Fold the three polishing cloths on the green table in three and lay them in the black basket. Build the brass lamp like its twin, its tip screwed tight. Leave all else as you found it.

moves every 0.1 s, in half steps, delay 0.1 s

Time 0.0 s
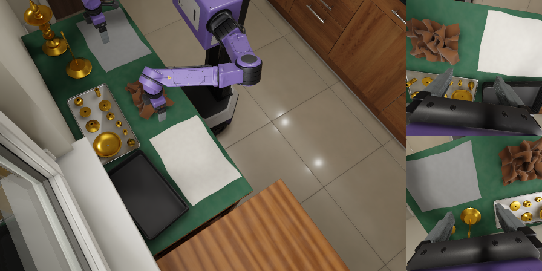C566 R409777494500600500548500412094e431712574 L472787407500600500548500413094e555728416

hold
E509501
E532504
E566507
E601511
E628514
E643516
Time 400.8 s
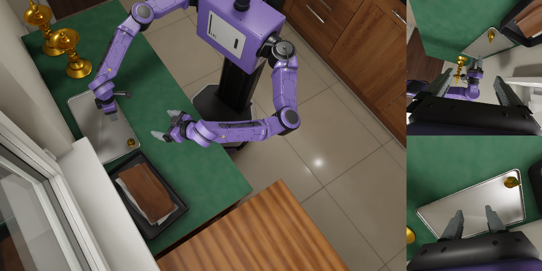C566 R424808410500600500534500406050e455746488 L478770383431558544446500416093e593760383

L449500537500512500500 B500500526
R499500501 L450498537500510500500 B500500525
R497500503500502500500 L450498535500510500500e448502510 B500500524
R496500504 L451500536500510500500 B500500522
R497500506 L452500533500512500500 B500500521
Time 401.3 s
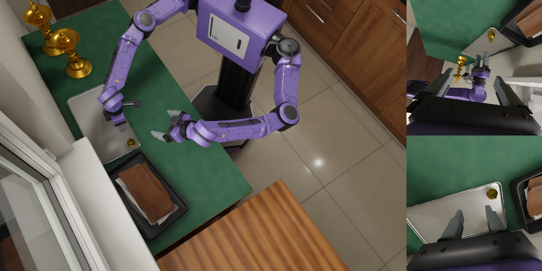C566 R433808398500600500543500410050e457746479 L478769383432558544446500416093e592758387

R495500507 L453500534500510500500 B500500520
R495498507 L455500531500510500500 B500500520
R494498505500502500500 L459500529498508501500 B500500518
R495498507 L463498528498508501500 B500500516
R493500508500502500500 L464498526501508502500 B500500514
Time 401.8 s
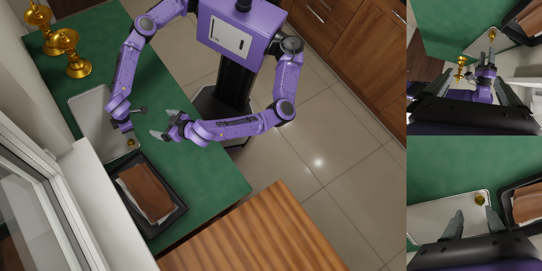C566 R441808391500600500548500412050e458746472 L477770384432558545445501416093e589758391

R492500509 L466500524500508500500 B500500513
R492500509500502500500 L469500522500506500500 B500500511
R492500509 L473500520500506500500e471506512 B500500508
R492500509500502500500 L479500518e476506508 B500500506
R490500510500502500500 L481500514500504500500 B500500505
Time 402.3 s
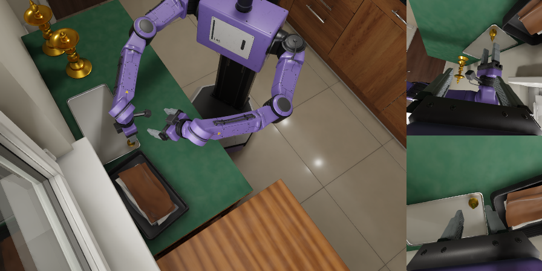C566 R444808387500600500551500414050e458745470 L475769385433558546444500417093e586757394

R490500510 L484500512
R490500510500502500500 L489498508500504500500
R491500509500502500500 L491500509
R493500507500502500500 L492500506
R496500505500502500500 L495500503
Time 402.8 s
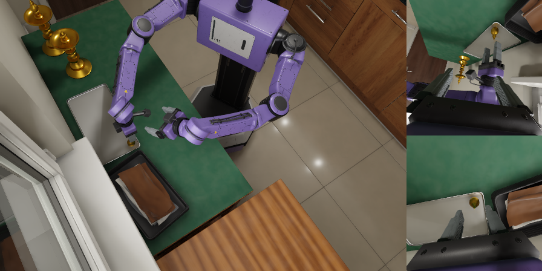C566 R443808388500600500550500414050e456744470 L473770387434558547442501418093e583757396

hold
hold
hold
R499510498500500500497
R498520497500500500495
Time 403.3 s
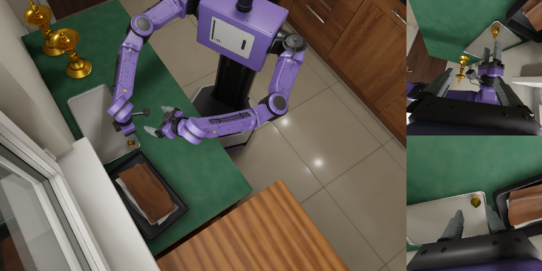C566 R442808389500600500549500413050e455744471 L472770387434558547442501418093e583757396

R496534495
R497540492
R498544494
R499544496
R499540498
